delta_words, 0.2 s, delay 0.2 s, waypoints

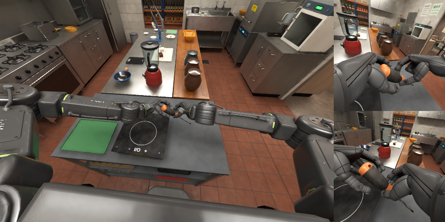R 43 462 349, -55 83 7, 11 -1 99, 20, tips 13 21 105, 20 54 105, 5 53 105, -9 36 47, -18 35 43. L 7 440 349, 79 62 -7, -9 1 -100, 53, tips 13 -7 104, 20 -72 105, 5 -73 105, -8 -34 55, -18 -33 50. Base. Head 6 52. Camera 722, 0 78 62, 100 0 0

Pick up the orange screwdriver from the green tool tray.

R left 1 close 14t501519494i498490497m500492496r501499501l501499501 L right 0 tipnear 1 tipright 1 close 11t500495500i500505500m500505500r500500500l500500501 B500499500
